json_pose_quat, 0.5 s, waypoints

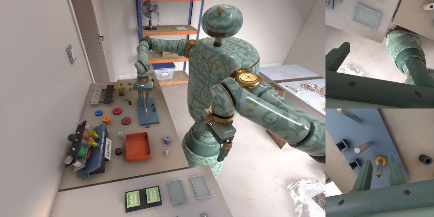R 431 -120 952, 7 19 -98, 93 -38 -1, 30. L 301 380 1087, 0 0 -100, 0 -100 0, 110. Base. Camera 579 651 1528, -26 -73 -63, -95 32 2
{"right": {"position": [0.431, -0.120, 0.952], "rotation": [0.059, -0.826, -0.554, -0.082], "gripper": 0.030}, "left": {"position": [0.301, 0.380, 1.087], "rotation": [0.000, -1.000, -0.001, 0.001], "gripper": 0.110}, "base": [0.000, 0.000, 0.000]}

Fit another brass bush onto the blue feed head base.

{"right": {"position": [0.438, -0.133, 1.052], "rotation": [0.042, -0.857, -0.509, -0.064], "gripper": 0.035}, "left": {"rotation": [0.000, -1.000, -0.001, 0.000]}}
